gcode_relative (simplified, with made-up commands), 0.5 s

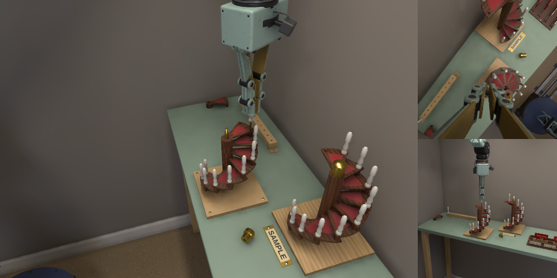R 935 -62 265, 0 0 -100, -87 -50 0, 8. Base. Camera 697 -617 652, 17 76 -63, 96 -27 -7

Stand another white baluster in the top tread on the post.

G91 G1 X-0.4 Y3.3 Z-20.4 A0.0 B0.0 C0.0 S0.2
